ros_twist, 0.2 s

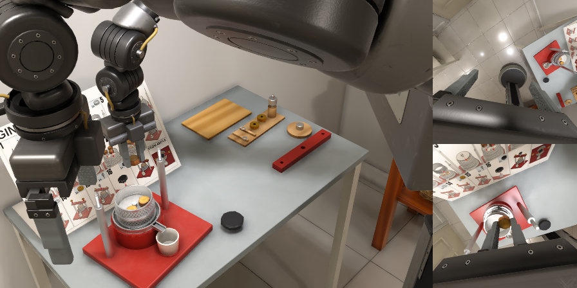R 589 -194 204, -1 0 -100, -80 -59 1, 25. L 547 283 518, 0 0 -100, 0 -100 0, 110. Base. Camera 375 672 909, 2 -79 -61, -100 -1 -2

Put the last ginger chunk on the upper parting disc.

right_twist: {linear: {x: 0.038, y: 0.086, z: -0.039}, angular: {x: 0.00, y: 0.00, z: 0.52}}
right_gripper: {position: 0.020}
left_twist: {linear: {x: 0.000, y: 0.000, z: 0.000}, angular: {x: 0.00, y: 0.00, z: 0.00}}
left_gripper: {position: 0.110}
cmd_vel: {linear: {x: 0.000, y: 0.000}, angular: {z: 0.00}}
